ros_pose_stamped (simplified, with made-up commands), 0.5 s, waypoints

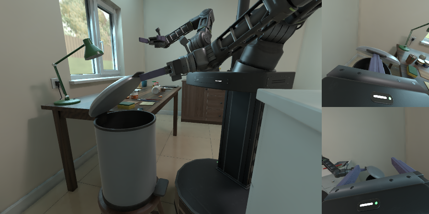R 321 -361 1172, 80 59 -7, 59 -81 -1, 110. L 520 -2 960, 81 -52 -28, -54 -84 0, 0. Camera 741 513 987, -48 -84 -25, -87 50 0
right_pose: {position: {x: 0.3205, y: -0.3607, z: 1.1719}, orientation: {x: -0.696, y: -0.224, z: -0.647, w: 0.217}}
right_gripper: {position: 0.1100}
left_pose: {position: {x: 0.5205, y: -0.0022, z: 0.9603}, orientation: {x: 0.768, y: -0.225, z: 0.576, w: 0.168}}
left_gripper: {position: 0.0000}

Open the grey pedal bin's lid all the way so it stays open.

right_pose: {position: {x: 0.3206, y: -0.3611, z: 1.1714}, orientation: {x: -0.696, y: -0.224, z: -0.647, w: 0.217}}
left_pose: {position: {x: 0.5923, y: -0.0779, z: 1.0303}, orientation: {x: 0.777, y: -0.227, z: 0.564, w: 0.164}}
left_gripper: {position: 0.0003}
